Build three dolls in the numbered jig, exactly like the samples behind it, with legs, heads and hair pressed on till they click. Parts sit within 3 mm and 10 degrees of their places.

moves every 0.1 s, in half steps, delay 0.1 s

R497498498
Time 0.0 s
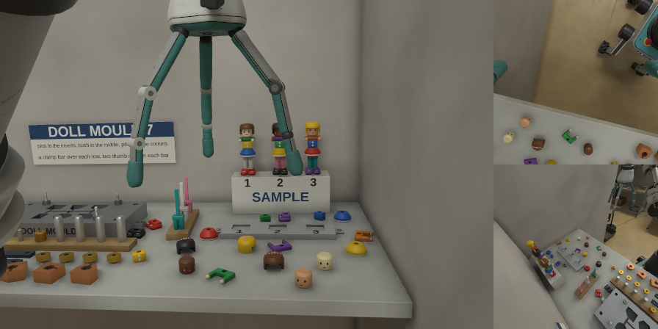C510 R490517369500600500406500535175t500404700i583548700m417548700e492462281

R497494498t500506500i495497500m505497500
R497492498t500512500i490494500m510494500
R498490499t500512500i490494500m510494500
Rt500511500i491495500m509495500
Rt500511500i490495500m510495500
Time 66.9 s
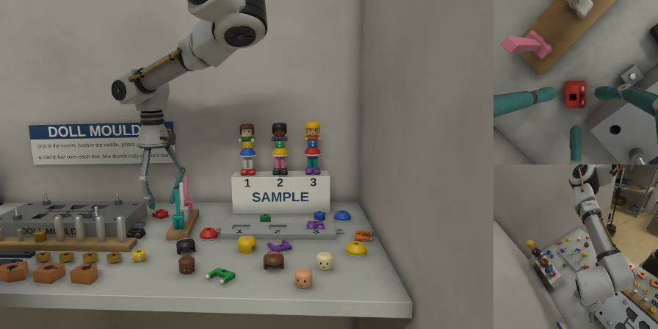C510 R438569512500600500403500474052t500468700i528516700m472516700e496463448

Rt500503499i495497499m504498499
Rt500499500i499500500m499500500
Ri504503501
Rm497501501
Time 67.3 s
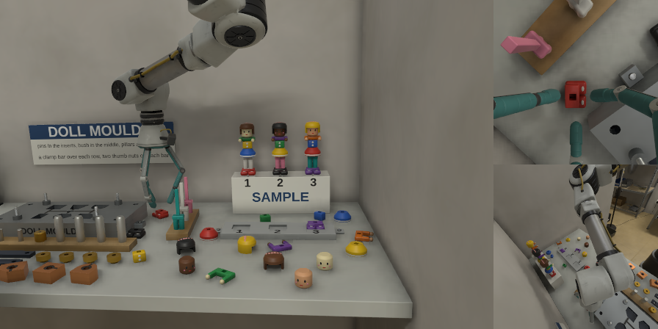C510 R438569512500600500403500474045t500471699i524514699m475514699e496463448

hold
Ri501500500
hold
R499498498
R499508498
R499520498
R498530496
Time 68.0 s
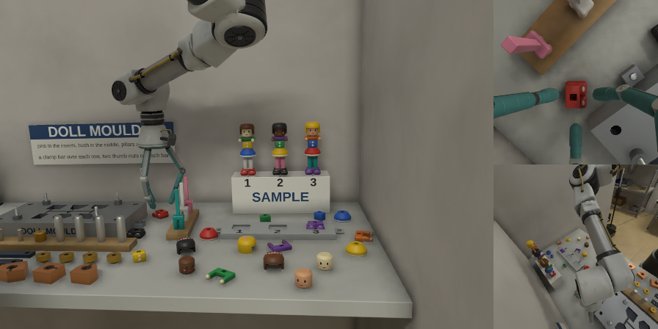C510 R438571512500600500403500475047t500470699i526515699m474515699e495464448

R498532496
R498528496
R499520498502500499500
hold
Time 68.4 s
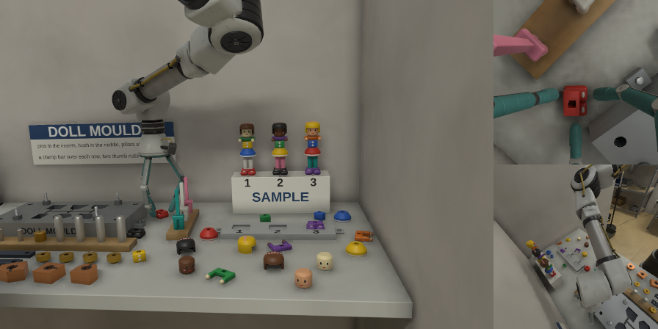C510 R438576512500600499403500474047t500470699i526515699m474515699e494466448

hold
hold
R498498496t500502500i498499500m502499500
Rt500504500i496498500m504498500
Rt500504500m504498500
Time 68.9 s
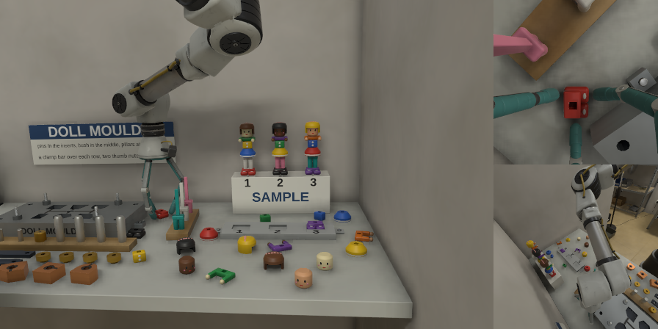C510 R438577512500600500403500475043t500472699i524514699m476514699e493467448

Rt500504500i496498500m504498500
Rt500504500i496498500m504498500
Rt500504500i496498500m504498500
Rt500504500i496497500m504498500
